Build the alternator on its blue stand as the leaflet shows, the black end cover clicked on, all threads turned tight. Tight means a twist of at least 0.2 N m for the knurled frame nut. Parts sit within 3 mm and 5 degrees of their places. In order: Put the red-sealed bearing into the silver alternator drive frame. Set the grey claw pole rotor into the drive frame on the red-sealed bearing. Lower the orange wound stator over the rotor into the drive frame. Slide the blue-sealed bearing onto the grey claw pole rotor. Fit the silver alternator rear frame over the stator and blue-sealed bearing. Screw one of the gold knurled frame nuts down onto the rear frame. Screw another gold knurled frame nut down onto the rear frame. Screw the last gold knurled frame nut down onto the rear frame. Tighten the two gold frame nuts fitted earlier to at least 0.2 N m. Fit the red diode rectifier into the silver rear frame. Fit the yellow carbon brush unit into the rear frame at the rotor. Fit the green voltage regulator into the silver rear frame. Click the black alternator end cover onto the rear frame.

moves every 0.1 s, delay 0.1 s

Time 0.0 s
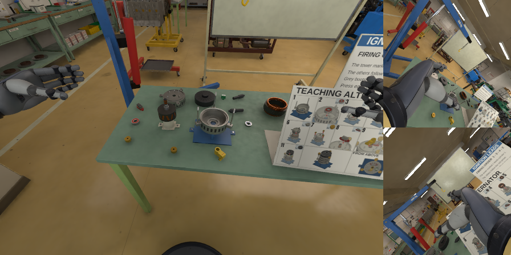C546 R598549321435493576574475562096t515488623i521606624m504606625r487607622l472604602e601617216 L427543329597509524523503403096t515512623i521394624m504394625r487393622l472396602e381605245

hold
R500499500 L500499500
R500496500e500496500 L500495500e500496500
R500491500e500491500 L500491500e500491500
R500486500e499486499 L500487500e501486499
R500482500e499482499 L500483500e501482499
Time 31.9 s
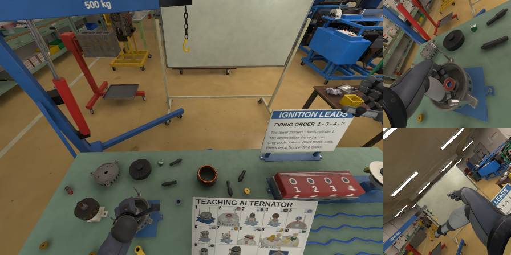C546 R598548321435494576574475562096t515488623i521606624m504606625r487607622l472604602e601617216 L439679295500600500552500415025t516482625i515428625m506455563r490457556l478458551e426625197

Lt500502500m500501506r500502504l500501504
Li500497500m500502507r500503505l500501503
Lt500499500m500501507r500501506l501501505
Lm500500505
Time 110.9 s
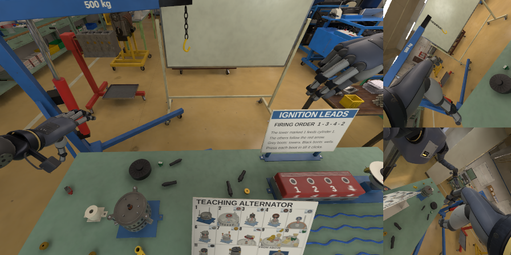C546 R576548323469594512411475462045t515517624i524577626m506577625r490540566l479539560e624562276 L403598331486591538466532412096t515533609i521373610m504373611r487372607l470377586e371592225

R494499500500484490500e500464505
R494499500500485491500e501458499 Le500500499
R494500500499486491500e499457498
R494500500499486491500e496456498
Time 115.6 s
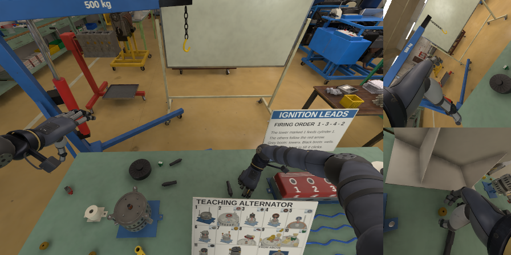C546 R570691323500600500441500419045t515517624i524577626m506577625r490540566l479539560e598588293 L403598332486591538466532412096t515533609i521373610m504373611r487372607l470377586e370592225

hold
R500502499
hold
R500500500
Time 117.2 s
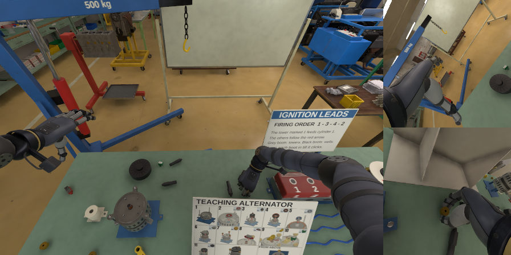C546 R570693323500600500441500419021t515526625i524562626m506562626r490540566l479539560e596590293 L403598332486591538466532412096t515533609i521373610m504373611r487372607l470377586e370592225

Rt502516496i499491498m500496498r500500497l500500497
Rl501500497
R500498500m500495498r500500497
R500489500r500500497l501501497e506489502
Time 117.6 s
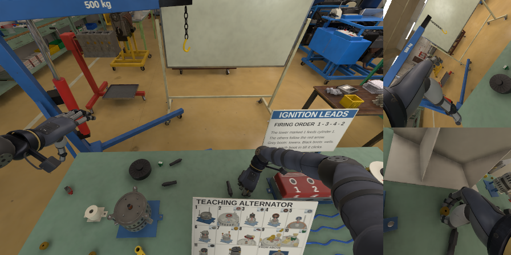C546 R570693323500600500441500419019t515527624i525561626m506562625r490540564l479539557e596590293 L403598332486591538466532412096t515533609i521373610m504373611r487372607l470377586e370592225

R500479500
R500476500r500500497l500500498
R500479499r500500497l500500498
R500488500
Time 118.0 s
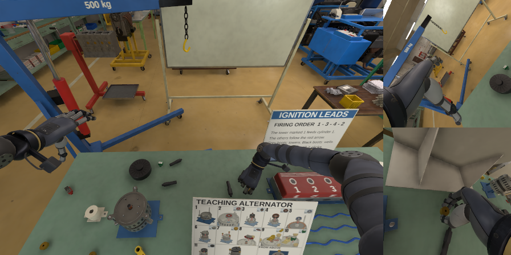C546 R570686323500600500441500419019t515527624i525561626m506562625r491540560l479540554e601585293 L403598332486591538466532412096t515533609i521373610m504373611r487372607l470377586e370592225

Ri498491498r499501497l500501498
R500500500
hold
R499498499t503513497m500494497r500501499l500501499
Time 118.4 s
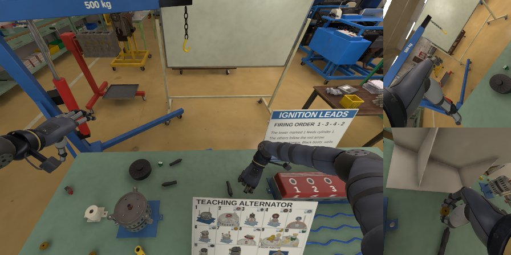C546 R570684323500600500441500419019t515527624i525561626m506562625r490541557l479541552e603583293 L403598332486591538466532412096t515533609i521373610m504373611r487372607l470377586e370592225

R492489499502502501500
R483478498505505502500
R475467497507507503500m500495498r500502499e522475493
R469461496508508503500
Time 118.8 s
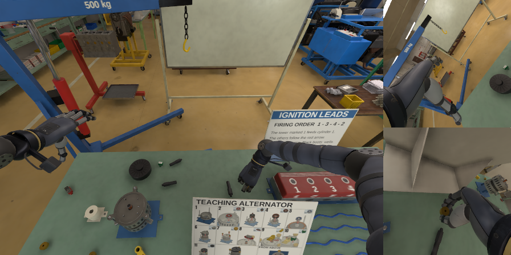C546 R565678323499600505437503422019t516527625i525561626m506561625r490542556l478542551e606579291 L403598331486591538466532412096t515533609i521373610m504373611r487372607l470377586e370592225

R466458496508508504500t502515496i498491497
R465457496509509504500t502517495i498490496
R466457496509509504500m499494497e514477492
R465458495509509504500
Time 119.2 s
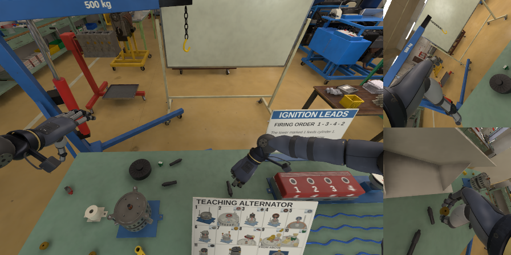C546 R551660322496598518428509432019t516527624i525561626m507561625r490543556l478542551e615569287 L403598332486591538466532412096t515533609i521373610m504373611r487372607l470377586e370592225

R460463495507510505500
R456469495506511507500
R451478495504512509500e491496510
R448487496502512510500t502518495i497489497e485499516
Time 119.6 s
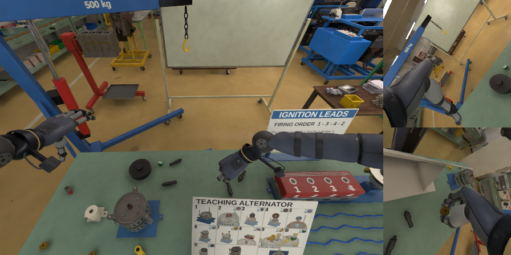C546 R533645320492595530417510445018t516527624i525561626m506561624r490543556l478542551e617562286 L403598332486591538466532412096t515533609i521373610m504373611r487372607l470377586e370592225

R446495496500512511500t502519495e481504519
R446499496499513511500i497489496
R446500495498513510500i498488496m500493498
R445500495497512509500
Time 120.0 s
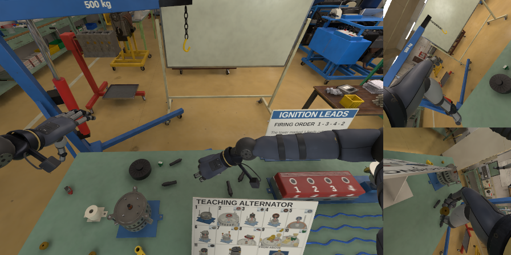C546 R510642319483593532408497461018t515528625i524561626m506561625r490543556l478542551e609562294 L403598331486591538466532412096t515533609i521373610m504373611r487372607l470377586e370592225

R445500495495512509500
R445501496494513508500
R445501497493514506500
R445500497492514505500
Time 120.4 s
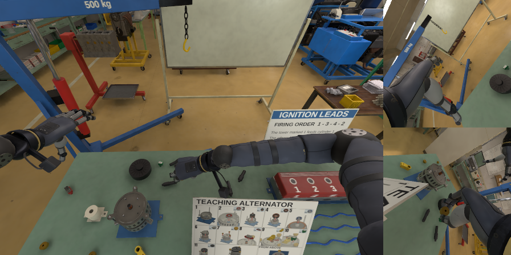C546 R486642317478593528404484479018t515528625i525561626m506561625r490543556l478542551e596573301 L403598332486591538466532412096t515533609i521373610m504373611r487372607l470377586e370592225

R445500498491514502500
R445501498490514498500
R446501498490514494500
R448500498489513492500
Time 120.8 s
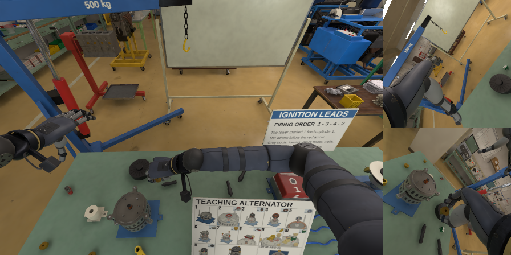C546 R463642316482597519402481500018t515528625i525561626m506561625r490543556l478542551e578589303 L403598332485591538466532412096t515533609i521373610m504373611r487372607l470377586e370592225

R451500498488512491500
R454500499489512491500
R463504499491510493500e450497499
R473509498494507495500
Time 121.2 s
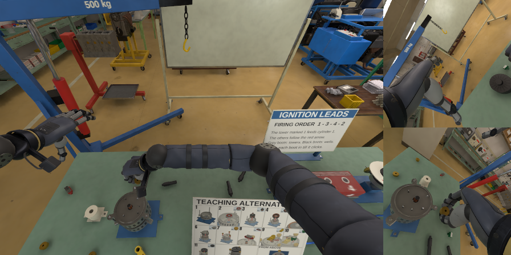C546 R443642314496600504402496520018t515528625i525561626m506561625r490543556l478542551e552592305 L403598332485591538466532412096t515533609i521373610m504373611r487372607l470377586e371592225

R486513499497504497500
R496513500
R501508501
hold
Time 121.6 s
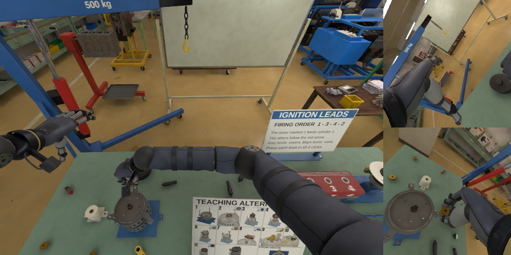C546 R438648314500600499403500525018t515528625i525561626m506561625r490543556l478542551e541592303 L403598332486591538466532412096t515533609i521373610m504373611r487372607l470377586e371592225

hold
hold
R500500499
R501502498
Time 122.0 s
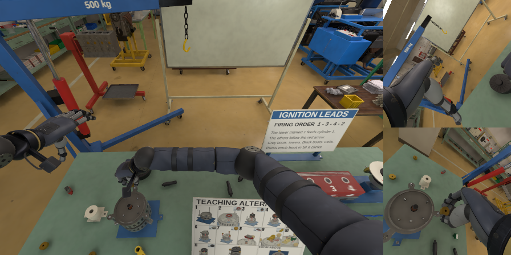C546 R438648314500600500403500525018t515528625i525561626m506561625r490543556l478542551e541593303 L403598332486591538466532412096t515533609i521373610m504373611r487372607l470377586e371592225

R502504498
R502505498
R501505499
R500505499
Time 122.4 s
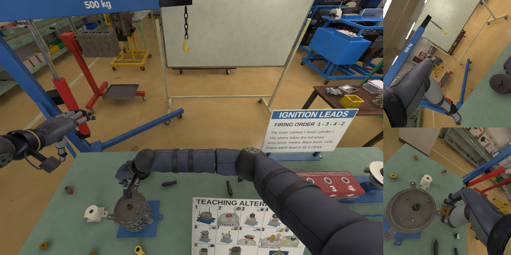C546 R438650313500600500403500525018t515528625i525561626m506561625r490543556l478542551e542594303 L403598332486591538466532412096t515533609i521373610m504373611r487372607l470377586e370592225

R500505500
R500505500500499500500
R500506500
R500505499
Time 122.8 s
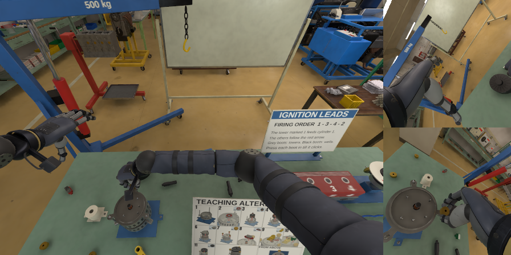C546 R438652313500600500403500524018t515528625i525561626m506561625r490543556l478542551e542595302 L403598332486591538466532412096t515533609i521373610m504373611r487372607l470377586e371592225

R500505499
R501504500
hold
hold
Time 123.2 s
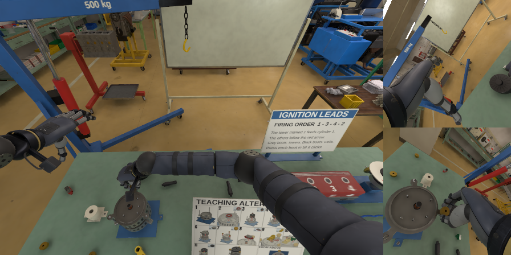C546 R438654313500600500403500524018t515528625i525561626m506561625r490543556l478542551e541595301 L403598332486591538466532412096t515533609i521373610m504373611r487372607l470377586e370592225

R500502499e499494504
Rt504518495i497488496m500493497e498485509
Re497478512
Re496475512
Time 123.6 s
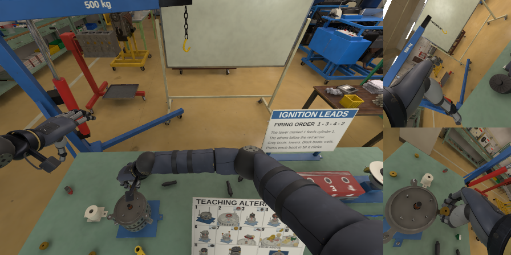C546 R438653313500600500403500524018t515528625i524560626m506561625r490543556l478542551e541592303 L403598332486591538466532412096t515533609i521373610m504373611r487372607l470377586e370592225

R501502499500504500500e496482508
R501502499500519499500e498503498
R501502499500533499500
R501502499500543500500
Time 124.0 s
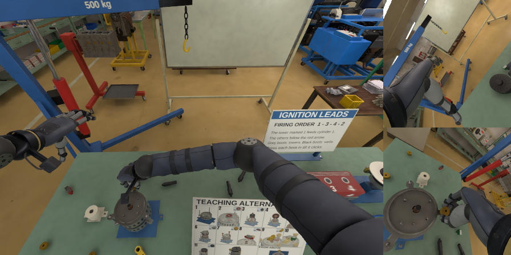C546 R438654313500600500409500540018t515528625i524561626m506561625r490543556l478542551e540587306 L403598332486591538466532412096t515533609i521373610m504373611r487372607l470377586e371592225

R501502499500548500500
R501502499500550500500e473521477
R501502499500550500500
R501502498501536499500e473515478
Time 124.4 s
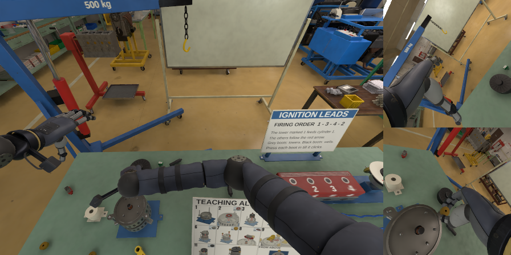C546 R438654314499600499454500589018t515528625i524561626m506561625r490543556l478542551e533597298 L403598332485591538466532412096t515533609i521373610m504373611r487372607l470377586e370592225

R501501498501517499500
hold
hold
Rt504517495i498489496m500493497
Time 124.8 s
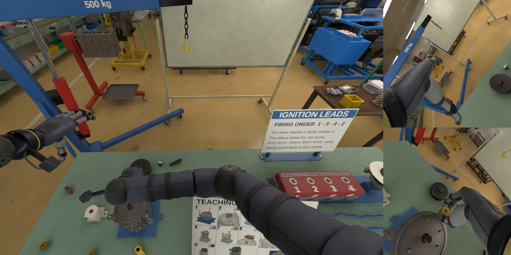C546 R439653314500600501477499597018t515528625i524561626m506562625r490543556l478542551e526601293 L403598331486591538466532412096t515533609i521373610m504373611r487372607l470377586e371592225

Rt502508499i499495499m500497499
Rt499500500i499500500m500501500
Rt500498500i500501500m500502500
R500502499t500497500i500502500m500503500
Rt500496500i500503500m500503500
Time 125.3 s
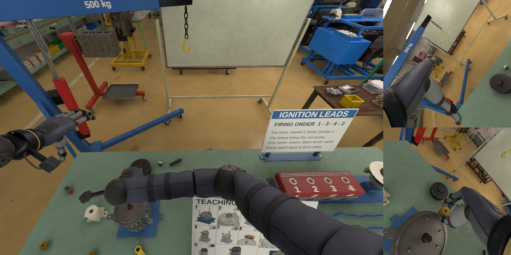C546 R439653314500600501477499597022t515527625i524563627m506564626r490543556l478542551e526601293 L403598332486591538466532412096t515533609i521373610m504373611r487372607l470377586e370592225

Rt500492500i500512499m500509500r500499502l500499501
Rt500494500i499512499m500509500r500498506l500499503
Rt500497500i499507499m500506500r500499504l500499503
Rr500497504l501499506
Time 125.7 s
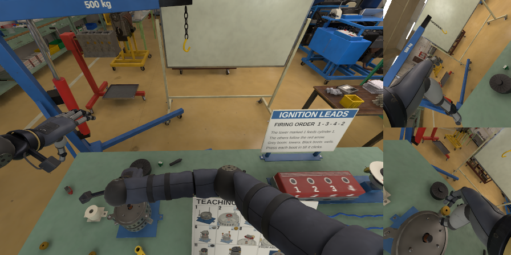C546 R439654313500600500477500597039t515519625i524575626m506573626r490542560l478541553e526601293 L403598332486591538466532412096t515533609i521373610m504373611r487372607l470377586e370592225

Ri500499500r500498504l500500503
R499499506l500500503e499494503
R497498514l500500502e496487508
R497498514r500500502e496487508
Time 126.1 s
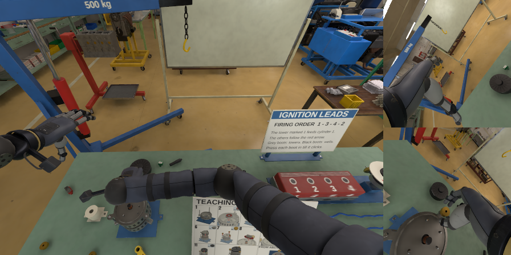C546 R438654315500600500477500597040t515519625i523574626m506574626r490540564l478540558e526600293 L403598332486591538466532412096t515533609i521373610m504373611r487372607l470377586e370592225

R498498507
Rt501507499r500501501l501499501
Rt501509499r500501501
Rt502510499
Rt502512499
Rt502513498
R501500498500498500500t502514498e504505498
